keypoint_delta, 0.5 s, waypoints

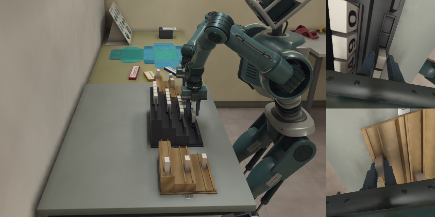R 133 714 1640, 0 100 0, -100 0 0, 15. L 144 709 1376, 0 100 0, 100 0 5, 30. Base. Camera 758, 1 45 89, 100 -2 0

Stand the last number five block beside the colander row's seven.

R500460480485500500515500500 L500440481500500498500500498 B500500500
